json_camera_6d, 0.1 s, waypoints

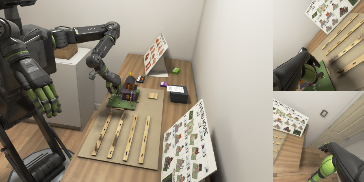R -278 35 638, -7 85 52, 83 34 -45, 96, tips 15 -12 123, 21 106 124, 4 106 125, -13 107 122, -28 104 102. L -129 10 1222, -3 74 67, -99 -12 9, 7, tips 15 -31 125, 16 -63 125, 6 -43 74, -10 -40 66, -22 -39 60. Base. Camera 806, 7 -85 -52
{"right": {"position": [-0.278, 0.035, 0.638], "rotation": [0.557, -0.398, 0.729, 0.828, 0.339, -0.448], "gripper": 0.096, "thumb": [0.015, -0.012, 0.123], "index": [0.021, 0.106, 0.124], "middle": [0.004, 0.106, 0.125], "ring": [-0.013, 0.107, 0.122], "little": [-0.028, 0.104, 0.102]}, "left": {"position": [-0.129, 0.010, 1.222], "rotation": [-0.148, 0.659, -0.737, -0.988, -0.123, 0.088], "gripper": 0.007, "thumb": [0.015, -0.031, 0.125], "index": [0.016, -0.063, 0.125], "middle": [0.006, -0.043, 0.074], "ring": [-0.010, -0.040, 0.066], "little": [-0.022, -0.039, 0.060]}, "base": [0.000, 0.000, 0.000]}

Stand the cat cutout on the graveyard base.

{"right": {"position": [-0.278, 0.034, 0.638], "rotation": [0.557, -0.398, 0.729, 0.828, 0.338, -0.448], "gripper": 0.096, "thumb": [0.015, -0.012, 0.123], "index": [0.021, 0.106, 0.124], "middle": [0.004, 0.106, 0.125], "ring": [-0.013, 0.107, 0.122], "little": [-0.028, 0.104, 0.102]}, "left": {"position": [-0.146, 0.071, 1.237], "rotation": [-0.132, 0.637, -0.760, -0.991, -0.098, 0.090], "gripper": 0.007, "thumb": [0.015, -0.031, 0.125], "index": [0.016, -0.064, 0.125], "middle": [0.007, -0.044, 0.075], "ring": [-0.010, -0.040, 0.066], "little": [-0.022, -0.040, 0.058]}, "base": [0.000, 0.000, 0.000]}
